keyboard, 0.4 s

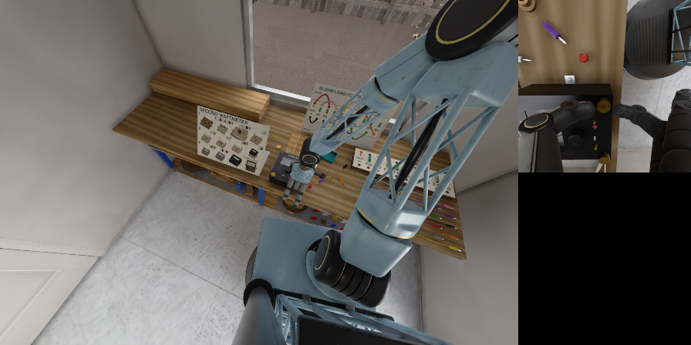R 204 824 403, 0 100 -1, -43 -1 -90, 29, tips 0 -27 157, 30 120 161, 0 25 160, -30 123 159. Base. Camera 1662, 0 87 49, 100 0 0

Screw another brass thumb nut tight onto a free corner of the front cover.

> f6 x9 thumb 0 4 0 middle 0 -3 2
